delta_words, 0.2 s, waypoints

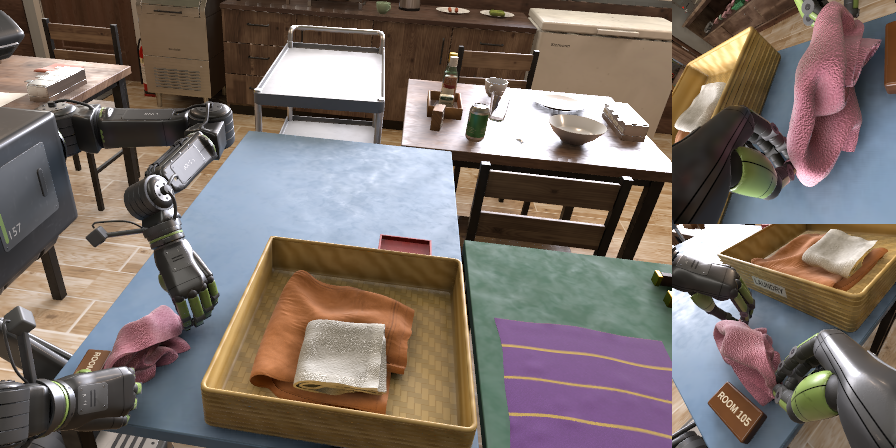R -304 622 546, -32 69 65, 94 13 33, 0, tips 15 44 121, 21 59 125, 4 55 123, -12 54 122, -28 56 109. L -232 649 720, 8 100 5, -59 0 81, 0, tips 16 -42 122, 21 -59 125, 4 -56 124, -12 -54 122, -28 -56 109. Base. Camera 667, 3 52 85, 100 -5 0

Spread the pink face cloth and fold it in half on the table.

R right 6 up 18 away 2 tipnear 2 cw 1 tipright 2t501508497i499492497m500500500r500500500l500500500 L right 2 up 22 away 3 tipnear 1 ccw 1 close 1t500490496i500510497m500501499r500501500l500501500 B500500500
